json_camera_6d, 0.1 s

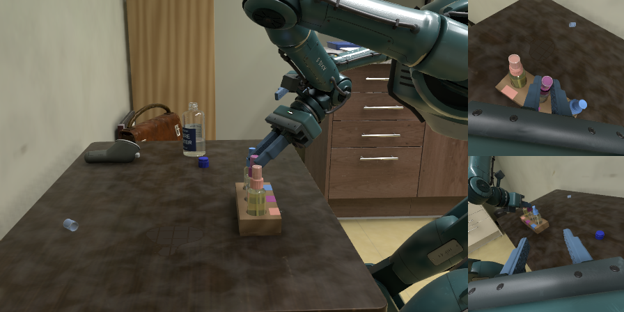R 145 -153 1211, -50 48 -72, -85 -14 50, 58. L 46 6 908, -71 69 -15, -43 -26 86, 17. Base. Camera 1111, 0 -96 -29
{"right": {"position": [0.145, -0.153, 1.211], "rotation": [-0.138, -0.867, -0.479, -0.853, -0.142, 0.503], "gripper": 0.058}, "left": {"position": [0.046, 0.006, 0.908], "rotation": [-0.554, -0.681, -0.480, -0.432, -0.258, 0.864], "gripper": 0.017}, "base": [0.000, 0.000, 0.000]}

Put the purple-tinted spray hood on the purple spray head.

{"right": {"position": [0.144, -0.153, 1.211], "rotation": [-0.139, -0.867, -0.479, -0.853, -0.142, 0.503], "gripper": 0.058}, "left": {"position": [0.046, 0.004, 0.907], "rotation": [-0.563, -0.672, -0.480, -0.432, -0.256, 0.865], "gripper": 0.011}, "base": [0.000, 0.000, 0.000]}
